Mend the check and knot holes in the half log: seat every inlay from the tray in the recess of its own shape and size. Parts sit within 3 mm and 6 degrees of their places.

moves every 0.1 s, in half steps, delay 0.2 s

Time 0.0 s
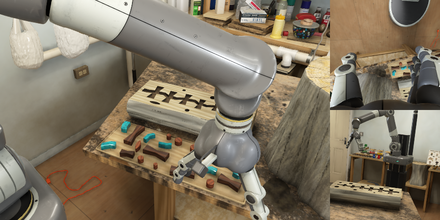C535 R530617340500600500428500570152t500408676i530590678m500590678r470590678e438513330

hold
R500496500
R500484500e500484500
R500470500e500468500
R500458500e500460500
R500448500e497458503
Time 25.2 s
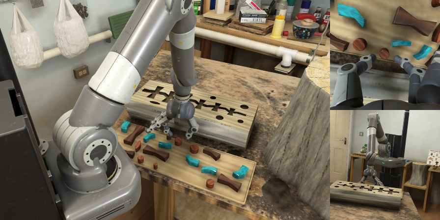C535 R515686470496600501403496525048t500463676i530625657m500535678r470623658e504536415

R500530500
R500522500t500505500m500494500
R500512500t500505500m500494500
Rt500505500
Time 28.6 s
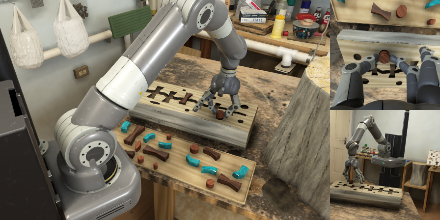C535 R559666482496600501410496543026t500473676i530599675m500522678r470594677e515543412

R500506500
hold
hold
hold
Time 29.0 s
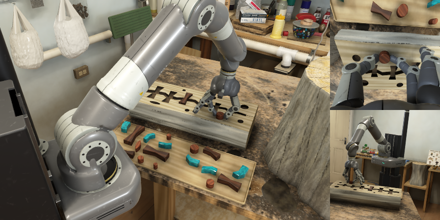C535 R559667482496600501410496543026t500473676i530599675m500522678r470594677e515544413

R500502500t500505499m500492498
Rt500501500m500499500
Rt500498500m500501500
Rt500497500m500503500
Rt500496500m500504500
R500496500t500496500
R498482499t500496500
R496468500501500503500t500499500i500509494m500503500r500511494
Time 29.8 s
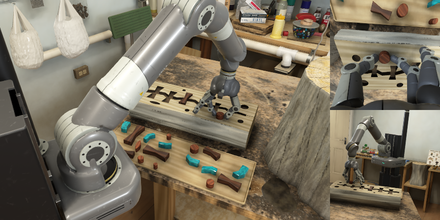C535 R559667482496600501410496543033t500470676i530599675m500526679r470594677e515544413

R481466507503500508500i500514491r500517491
R472474514507500514500i500515490r500520488
R475490513508500512500i500516489r500516490
R483504508505500509500i500513490r500514489
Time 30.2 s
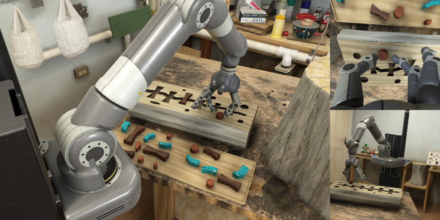C535 R556661483492600503410492543038t500468676i530608669m500529679r470606671e515542410

R490512502r500511492
R497516501i500504496
R500518500i500504496r500504497
R499520502
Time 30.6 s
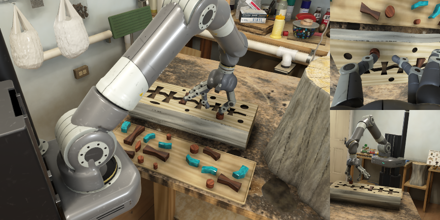C535 R553661485487599506411486542038t500468676i530621660m500530679r470621660e516542409

R497522503
R492524503t500501500
R489530504
R489534506
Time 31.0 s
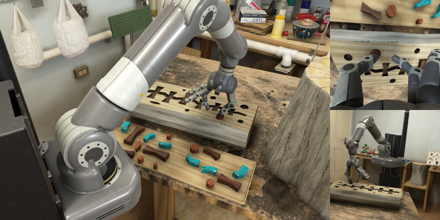C535 R554663484489599506411487543038t500468675i530621660m500530679r470625657e516543410

R488534508t500500502
hold
hold
R488528508t500499503
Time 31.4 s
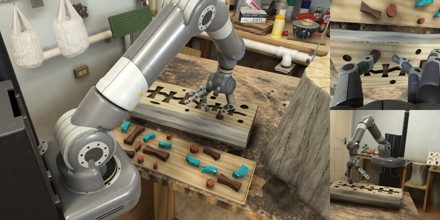C535 R553664485490599505410489543037t500470674i530621660m500530679r470625657e516543411

R484530510t500498503
R484530510
hold
R490532508
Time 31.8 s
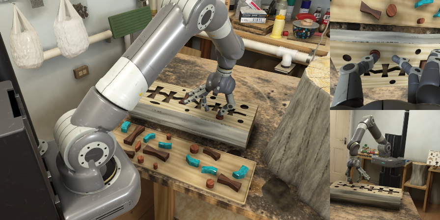C535 R553664485491599505411489543038t500468675i530621660m500530679r470625657e515543412

hold
R490530508t500503501i500504496m500498500
R490516508t500504499i500503497m500494498
R490502507t500507498i500500499m500489497r500496503
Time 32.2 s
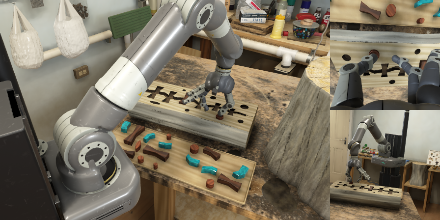C535 R552664485491600504411490544039t500467676i530621660m500529679r470625657e515543412

R492486503503500508500t500512497i500496503m500484495r500492507
R489470495502506505500i500494505m500488497r500492507
R470474480502526501500t500498501i500510491m500507502r500504497
R443494465500544500500t500495502i500512489
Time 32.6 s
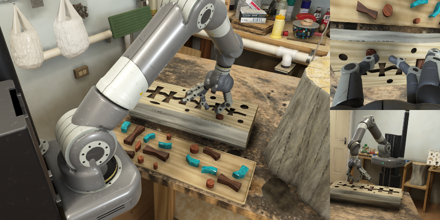C535 R550661486488599505411487545017t500476674i530614666m500515675r470619662e514541410

R429508459498554499500i500511491r500505495
R423514456499558497500i500505496r500504496
R423518456499560497500i500505496r500504496
R421518456498560499500i500501498r500505496
